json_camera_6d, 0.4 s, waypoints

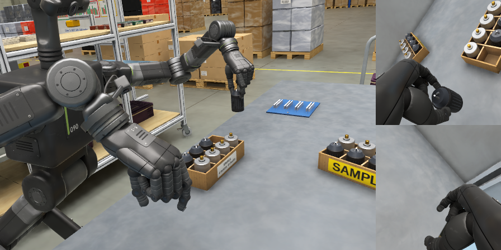R -41 121 511, 9 93 36, 95 3 -32, 32, tips 15 14 124, 15 79 125, 7 43 74, -10 40 66, -21 39 59. L 164 -106 1063, 9 93 36, -41 -30 86, 22, tips 15 -21 124, 15 -72 125, 6 -44 63, -10 -42 57, -22 -41 51. Base. Camera 456, -9 -93 -36
{"right": {"position": [-0.041, 0.121, 0.511], "rotation": [0.303, -0.374, 0.877, 0.949, 0.030, -0.315], "gripper": 0.032, "thumb": [0.015, 0.014, 0.124], "index": [0.015, 0.079, 0.125], "middle": [0.007, 0.043, 0.074], "ring": [-0.010, 0.040, 0.066], "little": [-0.021, 0.039, 0.059]}, "left": {"position": [0.164, -0.106, 1.063], "rotation": [-0.908, 0.228, -0.353, -0.410, -0.297, 0.863], "gripper": 0.022, "thumb": [0.015, -0.021, 0.124], "index": [0.015, -0.072, 0.125], "middle": [0.006, -0.044, 0.063], "ring": [-0.010, -0.042, 0.057], "little": [-0.022, -0.041, 0.051]}, "base": [0.000, 0.000, 0.000]}

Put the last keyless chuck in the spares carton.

{"right": {"position": [-0.041, 0.122, 0.511], "rotation": [0.301, -0.374, 0.877, 0.949, 0.030, -0.313], "gripper": 0.032, "thumb": [0.015, 0.014, 0.124], "index": [0.015, 0.079, 0.125], "middle": [0.007, 0.043, 0.073], "ring": [-0.010, 0.040, 0.066], "little": [-0.021, 0.039, 0.059]}, "left": {"position": [0.110, -0.069, 0.991], "rotation": [-0.930, 0.207, -0.305, -0.357, -0.306, 0.882], "gripper": 0.007, "thumb": [0.016, -0.041, 0.119], "index": [0.017, -0.054, 0.120], "middle": [0.006, -0.045, 0.062], "ring": [-0.010, -0.042, 0.056], "little": [-0.021, -0.041, 0.052]}, "base": [0.000, 0.000, 0.000]}
